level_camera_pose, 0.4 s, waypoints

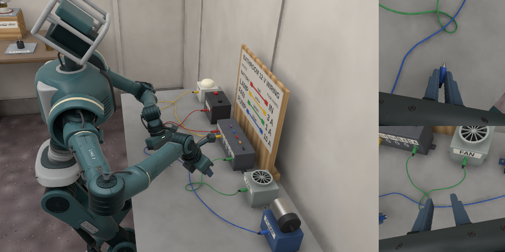R 81 802 920, 41 84 37, 67 0 -74, 32. L -65 897 1080, 31 90 -31, -66 -3 -75, 11. Base. Camera 957, 2 56 83, 100 -3 0
R520701480541584537567500426032 L484724520531590469434497425011 B500500500

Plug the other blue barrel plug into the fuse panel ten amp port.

L506716534541590486473497404000
